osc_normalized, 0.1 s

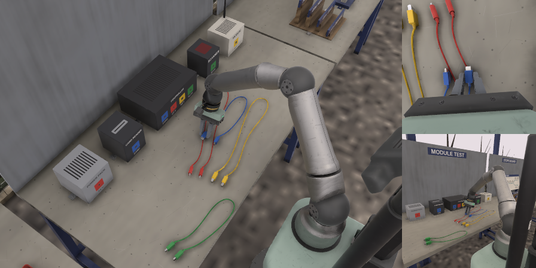R 569 -125 19, -3 32 -95, 100 9 0, 20. Camera 73 654 1217, 34 -51 -79, -83 -56 1

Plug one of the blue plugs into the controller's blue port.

[0.002, 0.002, 0.002, 0.000, 0.000, 0.000, 0.64]
